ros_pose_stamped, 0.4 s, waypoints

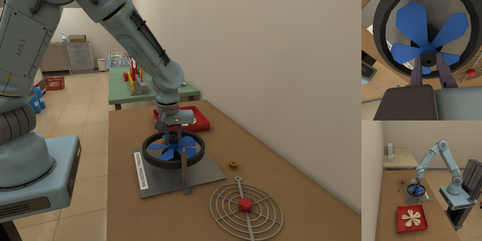R 497 -54 106, 0 0 -100, 96 -27 0, 27. Base. Camera 356 -621 429, 28 87 -41, 95 -31 -2
pose: {position: {x: 0.4967, y: -0.0538, z: 0.1057}, orientation: {x: 0.798, y: 0.603, z: 0.000, w: 0.000}}
gripper: {position: 0.0266}
base: {forward: 0.0000, left: 0.0000, turn_left: 0.000}

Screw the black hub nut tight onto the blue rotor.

pose: {position: {x: 0.5051, y: -0.0449, z: 0.1046}, orientation: {x: 0.982, y: 0.190, z: 0.000, w: 0.001}}
gripper: {position: 0.0178}
base: {forward: 0.0000, left: -0.0001, turn_left: 0.000}
